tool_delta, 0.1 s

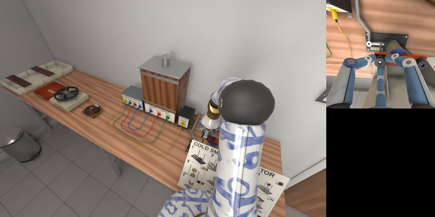R 237 627 461, -2 100 1, 57 2 -82, 26, tips 0 -21 147, 18 11 146, -19 11 147. Base. Camera 1609, 0 69 73, 100 0 0

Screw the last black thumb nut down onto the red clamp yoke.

R500500500500500500495t500502500i497497500m501499500 B500500500
